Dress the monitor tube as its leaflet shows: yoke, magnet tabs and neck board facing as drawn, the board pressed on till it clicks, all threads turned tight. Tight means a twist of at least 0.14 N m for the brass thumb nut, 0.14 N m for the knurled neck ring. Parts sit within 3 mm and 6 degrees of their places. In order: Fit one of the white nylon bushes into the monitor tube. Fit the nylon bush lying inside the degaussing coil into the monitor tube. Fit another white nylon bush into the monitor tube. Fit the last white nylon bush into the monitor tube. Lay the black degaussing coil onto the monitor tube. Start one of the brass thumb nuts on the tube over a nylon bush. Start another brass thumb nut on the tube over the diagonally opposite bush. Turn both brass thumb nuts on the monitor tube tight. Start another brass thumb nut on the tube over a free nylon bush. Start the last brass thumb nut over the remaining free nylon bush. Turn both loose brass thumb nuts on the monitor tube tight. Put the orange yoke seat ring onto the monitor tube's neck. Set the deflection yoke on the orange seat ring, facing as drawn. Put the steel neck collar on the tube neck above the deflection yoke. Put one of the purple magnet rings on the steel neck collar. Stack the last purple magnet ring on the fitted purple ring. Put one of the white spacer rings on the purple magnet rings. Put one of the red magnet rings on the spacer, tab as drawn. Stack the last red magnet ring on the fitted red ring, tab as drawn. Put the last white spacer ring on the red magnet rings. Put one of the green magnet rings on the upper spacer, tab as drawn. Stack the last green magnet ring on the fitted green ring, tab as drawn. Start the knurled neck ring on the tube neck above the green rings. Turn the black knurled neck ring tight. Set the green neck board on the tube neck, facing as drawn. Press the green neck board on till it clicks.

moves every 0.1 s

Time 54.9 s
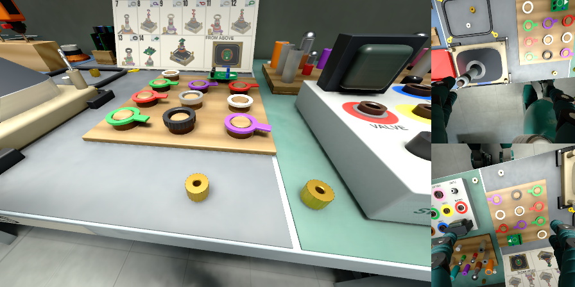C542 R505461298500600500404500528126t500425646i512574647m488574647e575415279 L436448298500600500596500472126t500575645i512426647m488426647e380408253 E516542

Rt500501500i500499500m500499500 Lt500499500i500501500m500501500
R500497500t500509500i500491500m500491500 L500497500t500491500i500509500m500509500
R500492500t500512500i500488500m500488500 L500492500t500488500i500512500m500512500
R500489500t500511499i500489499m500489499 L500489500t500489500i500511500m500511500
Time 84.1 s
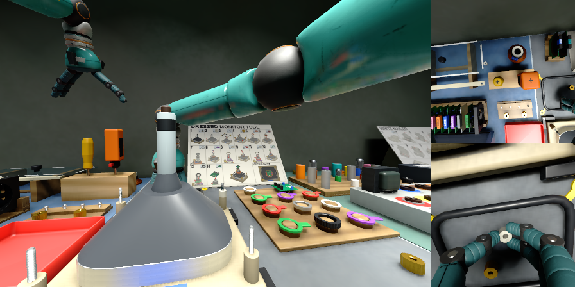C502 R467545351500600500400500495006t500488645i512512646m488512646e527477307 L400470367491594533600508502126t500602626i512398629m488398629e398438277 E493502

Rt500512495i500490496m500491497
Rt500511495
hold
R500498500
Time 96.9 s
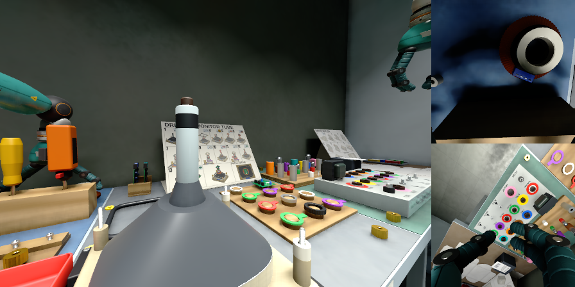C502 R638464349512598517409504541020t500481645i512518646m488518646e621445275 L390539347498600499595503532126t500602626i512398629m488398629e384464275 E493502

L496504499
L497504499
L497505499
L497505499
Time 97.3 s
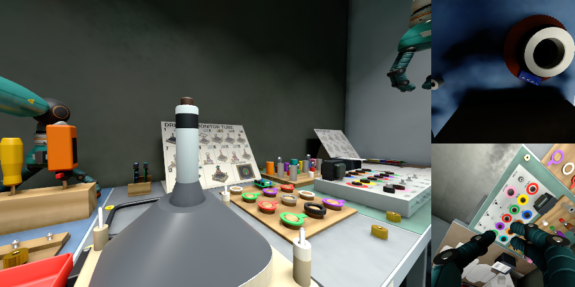C502 R638464349512598517409504541020t500481645i512518646m488518646e621445275 L388541346498600499595502532126t500602626i512398629m488398629e383465274 E493502

L496504499
L496504499
L497504498
L497504498
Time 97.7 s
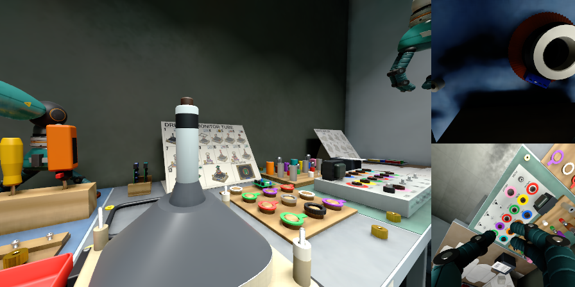C502 R638464349512598517409504541020t500481645i512518646m488518646e621445275 L387543345498600499595503532126t500602626i512398629m488398629e383466274 E493502

L496504499
L496505499
L497505499
L497504499
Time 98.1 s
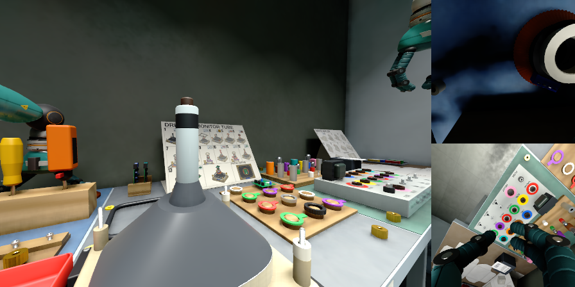C502 R638464349512598517409504541020t500481645i512518646m488518646e621445275 L385545345498600499595502532126t500602626i512398629m488398629e383467274 E493502

L496504499
L496504499
L496504499
L497504499
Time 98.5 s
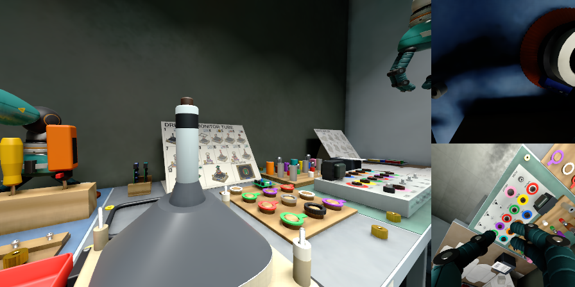C502 R638464349512598517409504541020t500481645i512518646m488518646e621445275 L383547345498600499595503532126t500602626i512398629m488398629e382468273 E493502

L497505498
L497505498
L497504499
L497502500
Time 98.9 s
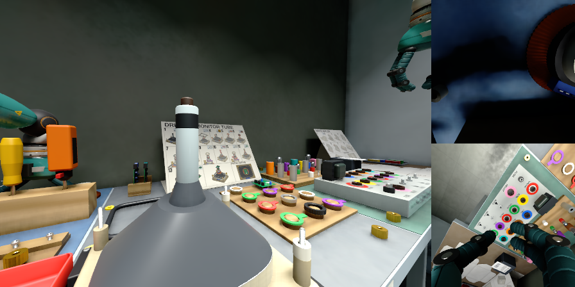C502 R638464349512598517409504541020t500481645i512518646m488518646e621445275 L382549344498600499595503532126t500602626i512398629m488398629e382469273 E493502

L499501500
hold
hold
L500499500t500497503i500503502m500503502
L500498500t500498502i500502501m500502501
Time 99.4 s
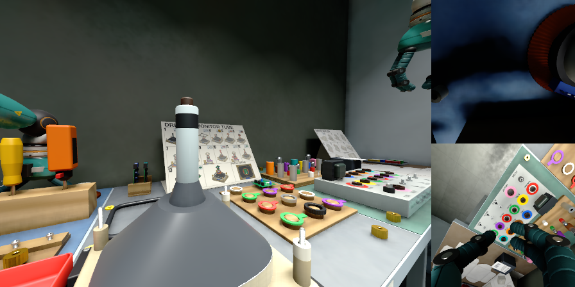C502 R638464349512598517409504541020t500481645i512518646m488518646e621445275 L382549344498600499595503532126t500601627i512399630m488399630e382469273 E493502

L500497500t500497503i500503502m500503502
L500497500500500499500t500495504i500505502m500505502
L500497500t500494505i500505503m500505503
L500497500t500494505i500505503m500505503
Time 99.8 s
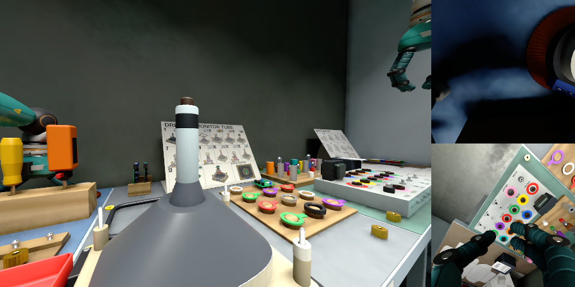C502 R638464349512598517409504541020t500481645i512518646m488518646e621445275 L382547344498600499595502532126t500595632i512405633m488405633e382469273 E493502

L500497500t500495504i500505503m500505503
L500498500t500497502i500503502m500503502
L500498500t500494504i500506503m500505503
L500498500t500493504i500506503m500506503
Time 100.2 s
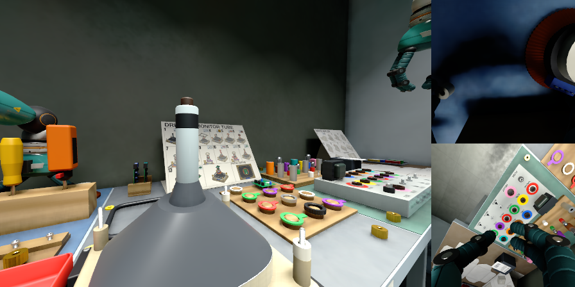C502 R638464349512598517409504541020t500481645i512518646m488518646e621445275 L382546344498600499595502532126t500590636i512410636m488410636e382468273 E493502

L500498500t500498502i500504503m500504503
L500497500500500499500t500498502i500503502m500504503
Lt500498502i500502503m500503503
L500498500t500496503i500503503m500504503
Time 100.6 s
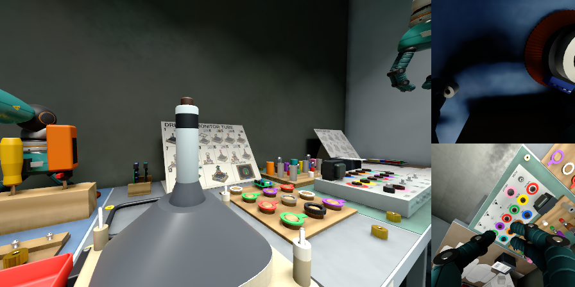C502 R638464349512598517409504541020t500481645i512518646m488518646e621445275 L382545344499600499595501532126t500586639i512414639m488414640e381468272 E493502

L500498500t500495503i500504503m500505503
L500498500t500495503i500507504m500506503
Lt500499500i500503501m500501500
Lt500497501i500505502m500503501
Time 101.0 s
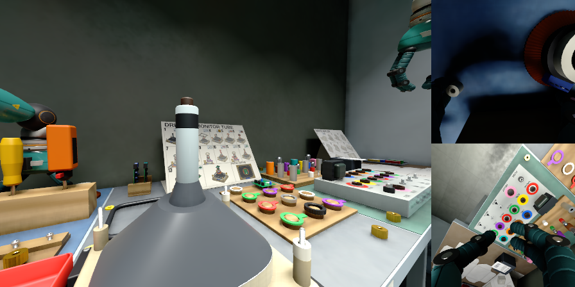C502 R638464349512598517409504541020t500481645i512518646m488518646e621445275 L382545344499600499595501532126t500582641i512419642m488419642e381467272 E493502

Lt500499501i500502501m500501501
Lt500499501m500500501
Lt500494503i500505502m500504502
Lt500497502i500502502m500502502
Lt500499501i500499500m500501501
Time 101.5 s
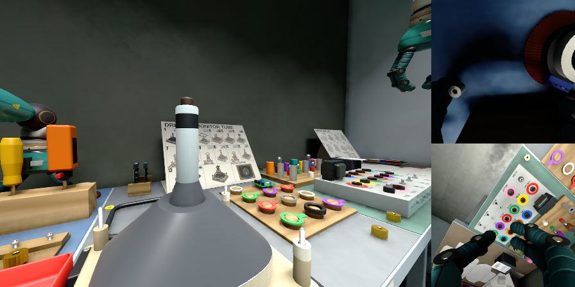C502 R638464349512598517409504541020t500481645i512518646m488518646e621445275 L382545344499600499595501532126t500577644i512423644m488422644e381467272 E493502

Lt500496502i500502501m500504502
L500500500501500499500t500497501i500504502m500505502
hold
Lt500499501i500501501m500502501
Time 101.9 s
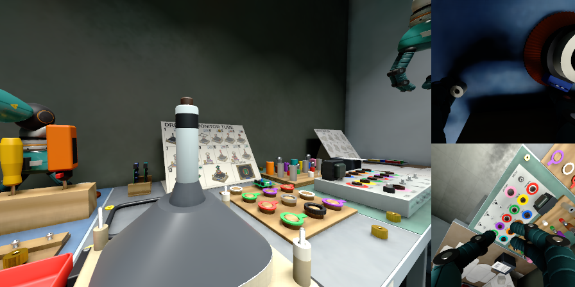C502 R638464349512598517409504541020t500481645i512518646m488518646e621445275 L382545344500600500595500532126t500575645i512425646m488425646e381467272 E493502

L500499500t500498501i500504501m500504501
Lt500497501
Lt500496502i500506502m500506502
Lt500499500i500501500m500501500
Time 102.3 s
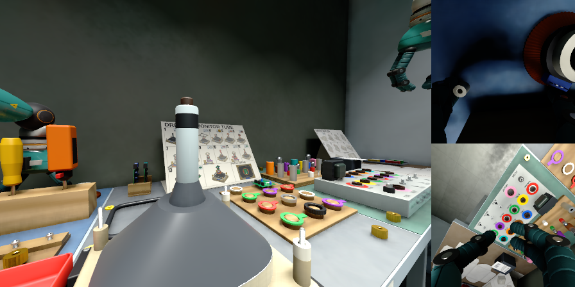C502 R638464349512598517409504541020t500481645i512518646m488518646e621445275 L382544344500600500595500532125t500572646i512429647m488429647e381467272 E493502

Lt500497501i500503501m500503501
Lt500500499i500501499m500501499
Lt500499500i500501500m500501500
Lt500494501i500505501m500505501
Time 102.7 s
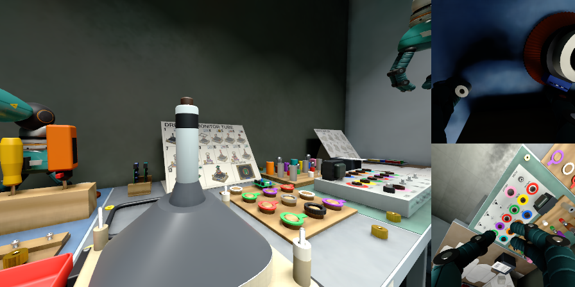C502 R638464349512598517409504541020t500481645i512518646m488518646e621445275 L382544344500600500595500532121t500570646i512432647m488432647e381467272 E493502

Lt500499500i500501500m500501500
Lt500495501i500504501m500504501
Lt500501499i500498499m500499499
L500499500t500496500i500502500m500502500
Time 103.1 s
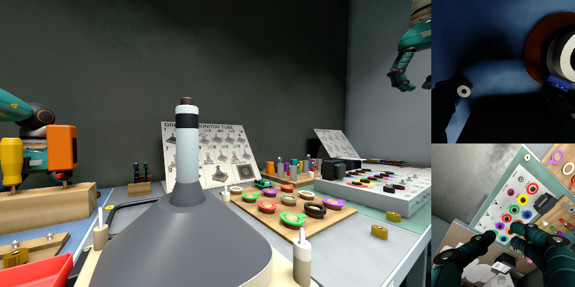C502 R638464349512598517409504541020t500481645i512518646m488518646e621445275 L382544344500600500595500532115t500566647i512434648m488435648e381467272 E493502

Lt500502499i500498499m500498499
Lt500496501i500504501m500503501
Lt500499499i500501499m500501499
Lt500498499i500503499m500503499
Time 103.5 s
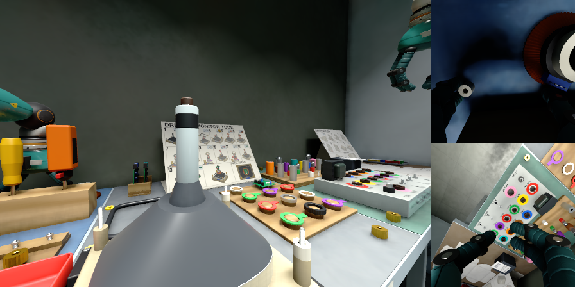C502 R638464349512598517409504541020t500481645i512518646m488518646e621445275 L382544344500600500595500532110t500564647i512436647m488437647e381467272 E493502

Lt500501499i500498499m500499499
Lt500495501i500503501m500503501
Lt500499500i500501500m500501500
Lt500496501i500505501m500505501
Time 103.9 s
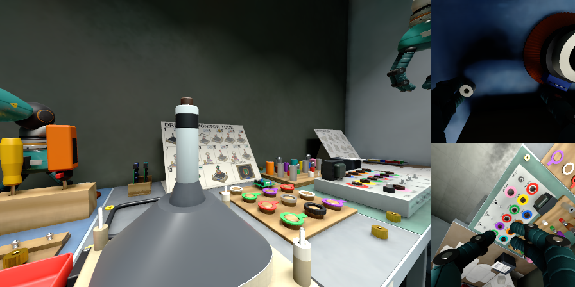C502 R638464349512598517409504541020t500481645i512518646m488518646e621445275 L382544344500600500595500532106t500562647i512438647m488439647e381467272 E493502

Lt500501499i500499499m500499499
Lt500496500i500503500m500503500
Lt500500499i500501499m500501499
Lt500497500i500503500m500503500
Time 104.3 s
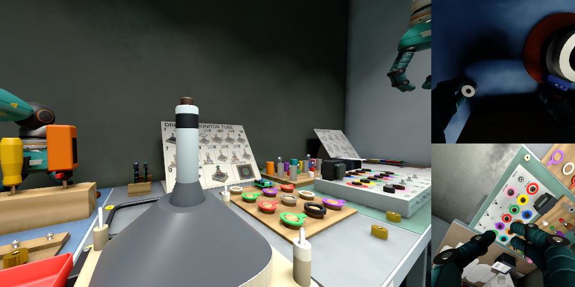C502 R638464349512598517409504541020t500481645i512518646m488518646e621445275 L382544344500600500595500532102t500560646i512440647m488441647e381467272 E493502

Lt500500499
Lt500499500i500502500m500502500
Lt500494501i500506501m500506501
Lt500499500i500501500m500501500
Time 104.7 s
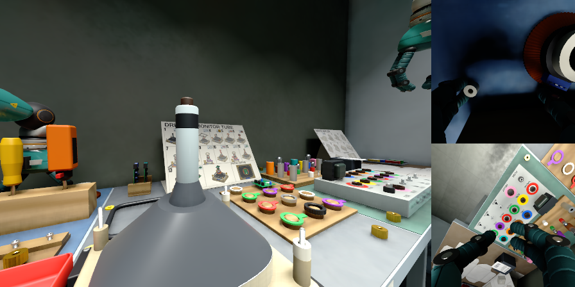C502 R638464349512598517409504541020t500481645i512518646m488518646e621445275 L382544344500600500595500532095t500556646i512444647m488445647e381467272 E493502

Lt500494500i500504500m500505500
Lt500502499i500499499m500498499
hold
hold
